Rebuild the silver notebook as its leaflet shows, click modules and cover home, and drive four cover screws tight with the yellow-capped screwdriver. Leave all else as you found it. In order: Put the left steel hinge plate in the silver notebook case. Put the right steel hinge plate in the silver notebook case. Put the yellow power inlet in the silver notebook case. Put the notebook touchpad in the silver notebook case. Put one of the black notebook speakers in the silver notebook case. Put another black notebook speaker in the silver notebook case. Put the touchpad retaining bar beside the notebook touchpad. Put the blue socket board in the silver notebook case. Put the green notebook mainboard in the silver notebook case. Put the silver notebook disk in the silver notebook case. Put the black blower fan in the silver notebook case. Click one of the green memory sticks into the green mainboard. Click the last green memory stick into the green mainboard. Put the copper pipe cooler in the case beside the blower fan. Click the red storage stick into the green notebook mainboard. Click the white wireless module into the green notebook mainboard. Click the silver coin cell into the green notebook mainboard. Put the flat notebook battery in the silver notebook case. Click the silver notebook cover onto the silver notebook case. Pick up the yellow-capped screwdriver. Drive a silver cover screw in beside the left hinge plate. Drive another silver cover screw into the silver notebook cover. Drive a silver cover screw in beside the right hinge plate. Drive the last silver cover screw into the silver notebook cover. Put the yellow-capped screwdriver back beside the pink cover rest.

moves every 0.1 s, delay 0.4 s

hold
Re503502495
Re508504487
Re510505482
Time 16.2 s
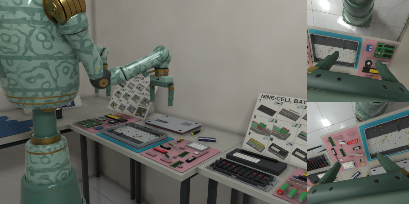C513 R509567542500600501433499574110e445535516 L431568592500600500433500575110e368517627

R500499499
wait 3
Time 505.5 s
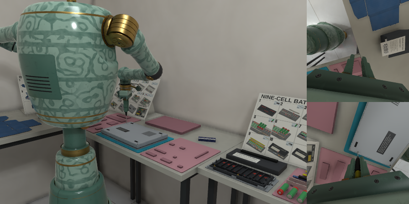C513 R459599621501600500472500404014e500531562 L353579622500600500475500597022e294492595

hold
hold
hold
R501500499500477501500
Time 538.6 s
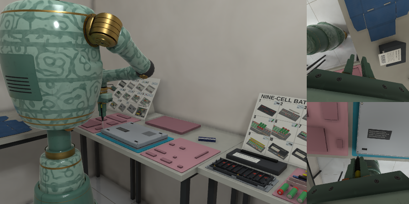C513 R430598591500600500575500434013e490529553 L339579615500600500475500597022e280492589

R501500499500561501500
R500500499500561501500
R500500499500560501500
R499500500499560500500
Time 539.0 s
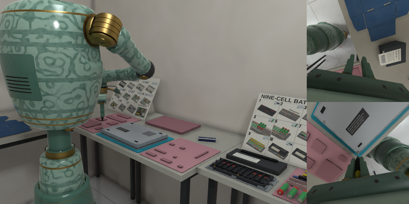C513 R429598591500600501485501401013e490529553 L339579615500600500475500597022e280492589

R499500500499561500500
R499500500500561500500
R499500499501561500500
R500500499501561500500
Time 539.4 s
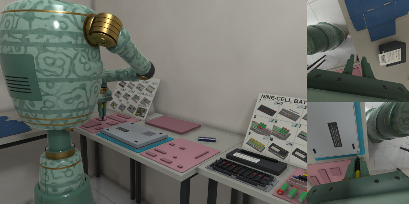C513 R430598591500600500420500440013e490530553 L339579615500600500475500597022e280492589

R500500500501561500500
R500500500501561501500
R499499500501557501500
R499499500501536501500
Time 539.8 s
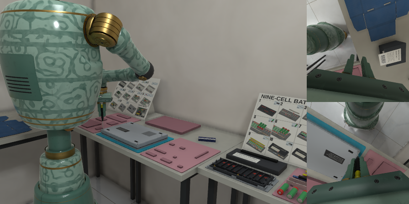C513 R429598591501600500406501534013e489530553 L339579615500600500476500597022e280492589

hold
R500500500500502500500
hold
hold
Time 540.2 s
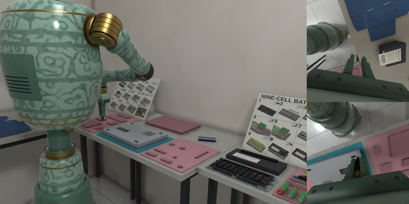C513 R429598591500600500445500584013e489531552 L340579615500600500476500597022e280492589

hold
hold
R500498499500475500500
R501497499500451500500
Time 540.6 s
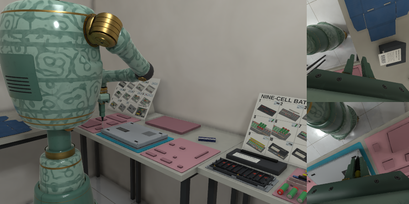C513 R429598591500600500447500585013e489531552 L339579615500600500475500597022e280492589

R501498499500441499500
R501498499500440499500e501500500
R501499500499440500500
R501499500499439500500
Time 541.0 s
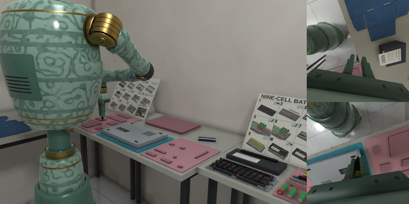C513 R429598591500600500421500561013e490530552 L339579615500600500475500597022e280492589

R501500500500439500500
R501500500500440499500
R500500500500440499500
R500499500499440499500
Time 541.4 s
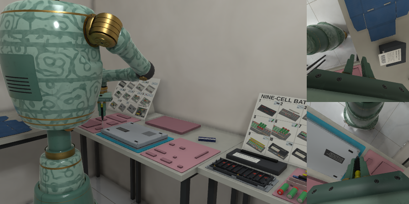C513 R429597591500600500402500478013e490530553 L339579615500600500476500597022e280492589

R500499500499439499500
R500499500500439500500
R500500500500439500500e500502498
R500500500500439500500
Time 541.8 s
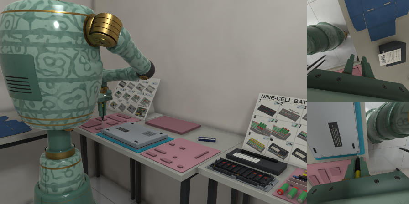C513 R430597591500600500455500411013e490529553 L339579615500600500475500597022e280492589

R500500500500439499500
R500499500500439499500
R500499500500439500500
R499500500500440500500
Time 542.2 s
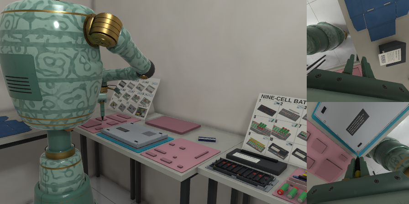C513 R430597591500600500541500409013e490529553 L340579615500600500475500597022e280492589

R500500500500440500500
R500499500500439500500
R500499500500440500500
R500500500499443500500e499502499
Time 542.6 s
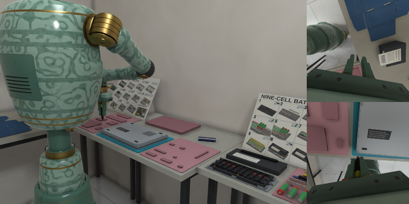C513 R429597591500600500599500485013e490528554 L340579615500600500476500597022e280492589

R500500500499464500500
R499500500500486500500
hold
R500499499
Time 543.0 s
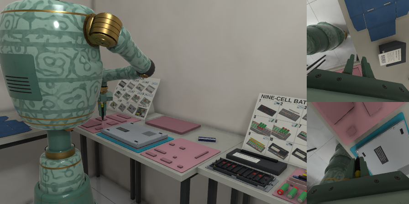C513 R430597591500600500582500557013e490528554 L339579615500600500476500597022e280492589

hold
hold
hold
hold
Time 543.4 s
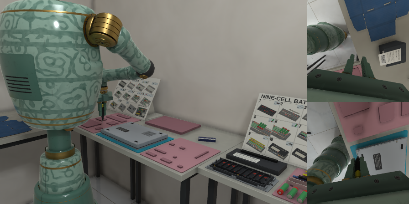C513 R429597592500600500574500567013e490528554 L339579615500600500475500597022e280492589

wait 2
R500501500500487500500
R499502500500475500500
R499502499499470500500
R499502499499475500500
R500501500500506500500
R500500500501540500500
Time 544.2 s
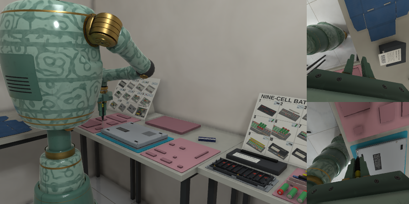C513 R429598592500600500566500575013e490528554 L339579615500600500476500597022e280492589

R501500500501558500500
R501500500501561500500
R501500500501561500500
R501500500501561500500
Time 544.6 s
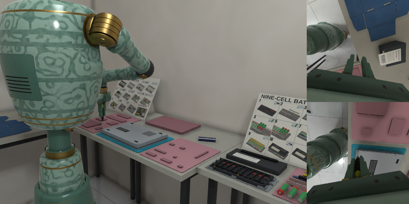C513 R429598591500600499566501575013e490528554 L339579615500600500475500597022e280492589

R501500499500560500500
R501500499500561501500
R501500499500561501500
R500500499500561501500
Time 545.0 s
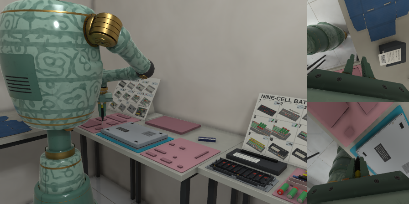C513 R429598592500600500600500506013e490529553 L339579615500600500475500597022e280492589

R500500499500560500500
R500500499500560500500
R500500500500561500500
R500500500500561500500
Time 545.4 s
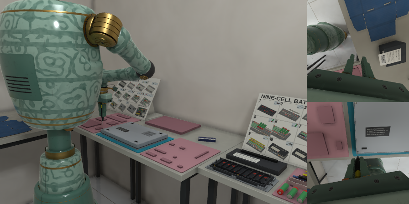C513 R430598591499600500559501419013e490529553 L340579615500600500476500597022e280492589

R500500499500560500500
R499500499500561500500
R499500499500561501500
R499500499501561501500
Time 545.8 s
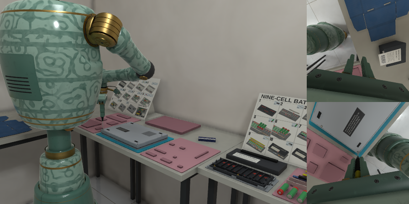C513 R430598591500600500485500401013e490530553 L339579615500600500475500597022e280492589

R500500499501561500500
R499500499500561500500e498505498
R499500499500561501500
R499500500501561501500
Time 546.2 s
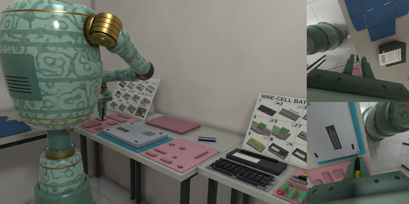C513 R429598591500600500409501458013e490530552 L339579615500600500476500597022e280492589

R500499501501561501500
R500499500501556501500
R500500500501536500500
R500500500500514500500
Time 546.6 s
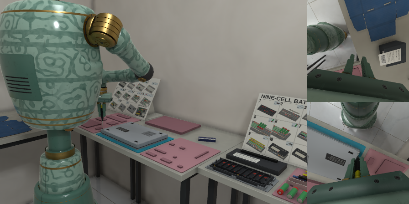C513 R429598591500600500411501545013e489532552 L339579615500600500476500597022e280492589

hold
hold
R501499499500475500500
R501498499500450500500
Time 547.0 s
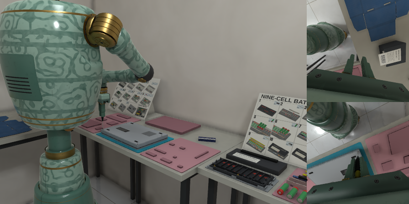C513 R429598591500600500446500584013e489532551 L339579615500600500475500597022e280492589

R500497499500440500500
R500497500499440499500
R501498500499440499500
R501500500499440499500
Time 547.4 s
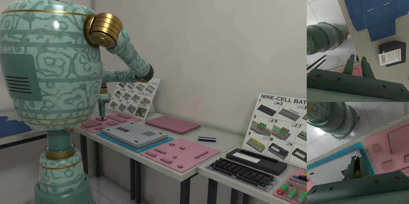C513 R429598591500600500421500561013e489532551 L339579615500600500475500597022e280492589

R501500500500440500500
R500500500500443500500e500502499
R500499500500464500500
hold
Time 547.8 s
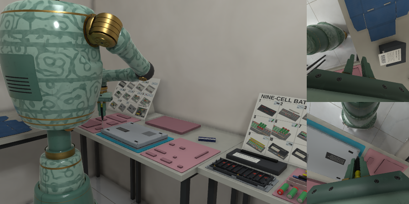C513 R429597591500600500401500489013e490530553 L339579615500600500475500597022e280492589

R500499500500498500500
R500500499
hold
hold
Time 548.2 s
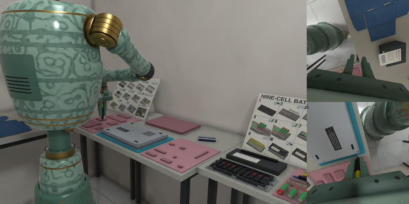C513 R429597591500600500428500431013e490531552 L339579615500600500476500597022e280492589

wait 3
R500500500500475500500
R501500500500450499500
R501500501500440499500
R500500501500440500500
R500500500500440500500
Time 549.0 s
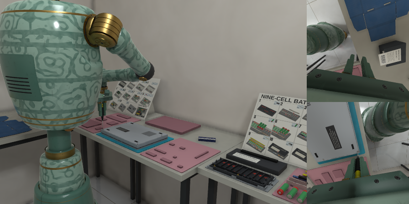C513 R429597591500600500438500422013e490531552 L339579615500600500475500597022e280492589

R500500500500439500500
R500500500500439500500
R500500500500440500500
R500500500500440500500
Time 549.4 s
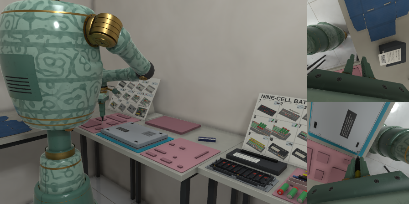C513 R430598591500600500510500400013e490530553 L339579615500600500475500597022e280492589

R500500500500439500500e499501499
R500500500500439500500
R499500500500439500500
R499500500500439499500
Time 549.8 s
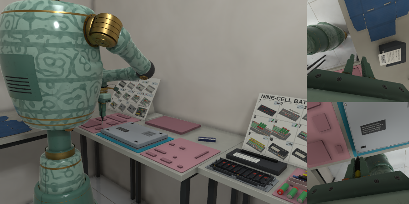C513 R430598591500600500583500444013e490529553 L339579615500600500475500597022e280492589

R499500500500439499500
R499500500500439500500
R499500499499448500500
R500500499500489500500
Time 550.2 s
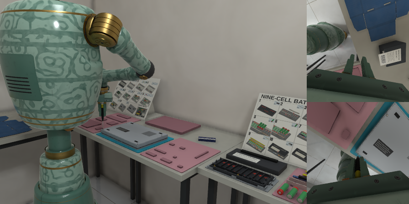C513 R429598592499600500595501530013e490529554 L339579615500600500475500597022e280492589

R501500500500533500500e500504498
R501500500501556500500
R500500499501560500500
R501500499501560501500
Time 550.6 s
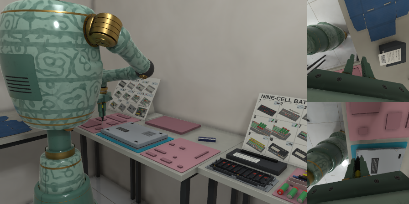C513 R429598591500600500552500585013e489528554 L339579615500600500476500597022e280492589

R501500500500560501500
R501500500500561501500
R501500500500561500500
R501500499500561500500
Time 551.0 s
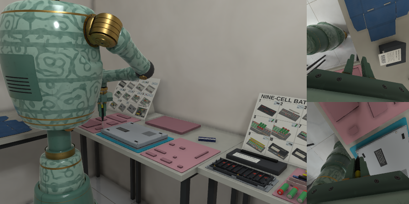C513 R429598591500600500598500517013e490529553 L339579615500600500476500597022e280492589

R501500499500561500500
R500500499500561500500
R500500499500561501500
R499500499500561501500
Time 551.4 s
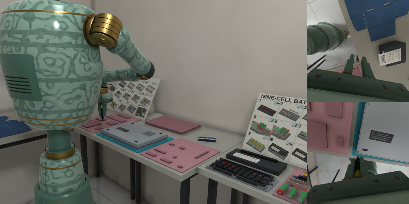C513 R430598592499600500582501443013e490530553 L339579615500600500475500597022e280492589

R499500499500561500500
R499500499500561500500
R500500499500561500500
R500500499500561500500e499505497
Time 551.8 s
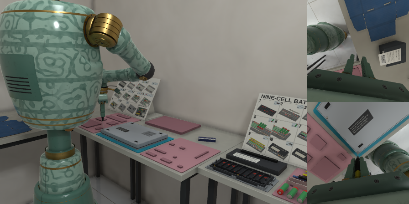C513 R430598591500600500496500400013e490530552 L339579615500600500476500597022e280492589

R499500499501561501500
R499500499501560501500
R499500500501560501500
R500500500501561501500
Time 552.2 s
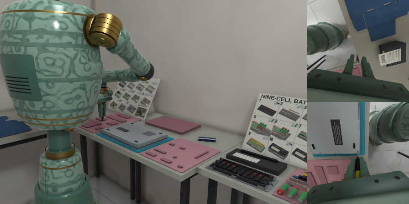C513 R430598591501600500427500432013e489531552 L339579615500600500475500597022e280492589

R500500500501561501500
R500500500500561501500
R500500500500557501500
R500500500500536500500
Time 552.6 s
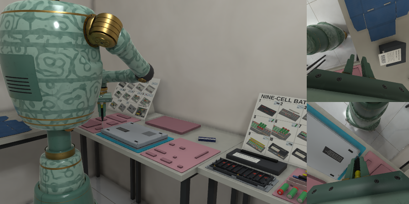C513 R429598591500600500403500524013e489533551 L339579615500600500476500597022e280492589

hold
R500500500500502500500
hold
hold
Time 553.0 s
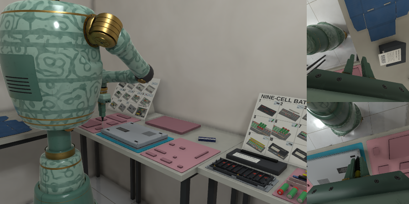C513 R429598591500600500443500582013e489533551 L339579615500600500475500597022e280492589

hold
hold
R500499499500475500500
R500498499499451500500
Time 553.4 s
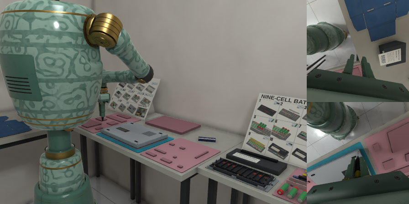C513 R429598591500600500447500585013e489533551 L339579615500600500475500597022e280492589

R501497500499441500500
R501498500499440499500
R500499500500440499500
R500499500500439499500
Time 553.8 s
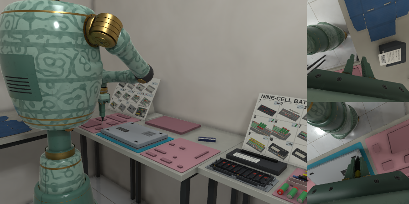C513 R429598591500600500428500570013e489533551 L339579615500600500476500597022e280492589

R500499500500439500500e500500499
R501499500500439500500
R501500500500439499500
R501500500500440499500
